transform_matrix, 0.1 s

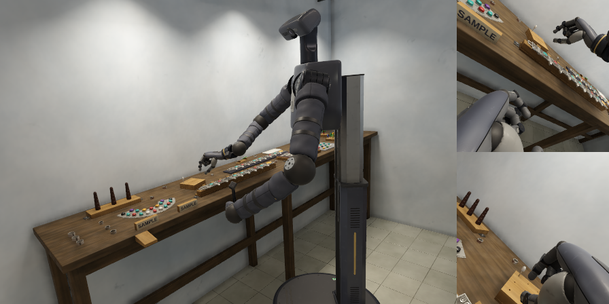R 581 -125 104, 55 -3 -83, 82 -15 55, 9, tips 15 30 125, 15 64 125, 6 44 74, -10 40 66, -22 39 59. L 356 121 12, -53 -81 -24, -85 49 22, 28, tips 16 -17 107, 17 -77 108, 6 -44 74, -10 -40 66, -21 -39 60. Base. Camera 229 1329 521, 14 -97 -22, -99 -13 -9
right matrix: 0.143 0.821 0.553 0.581 0.988 -0.151 -0.031 -0.125 0.057 0.550 -0.833 0.104; gripper: 0.009; thumb: 0.015 0.030 0.125; index: 0.015 0.064 0.125; middle: 0.006 0.044 0.074; ring: -0.010 0.040 0.066; little: -0.022 0.039 0.059
left matrix: 0.061 -0.847 -0.529 0.356 -0.318 0.486 -0.814 0.121 0.946 0.217 -0.240 0.012; gripper: 0.028; thumb: 0.016 -0.017 0.107; index: 0.017 -0.077 0.108; middle: 0.006 -0.044 0.074; ring: -0.010 -0.040 0.066; little: -0.021 -0.039 0.060
base: 0.000 0.000 0.000

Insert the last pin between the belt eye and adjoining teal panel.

right matrix: 0.242 0.852 0.464 0.613 0.946 -0.313 0.081 -0.142 0.214 0.419 -0.882 0.104; thumb: 0.016 0.030 0.125; index: 0.015 0.064 0.126; middle: 0.006 0.043 0.074; ring: -0.010 0.039 0.065
left matrix: 0.061 -0.847 -0.529 0.356 -0.318 0.486 -0.814 0.121 0.946 0.218 -0.240 0.012; thumb: 0.016 -0.017 0.106
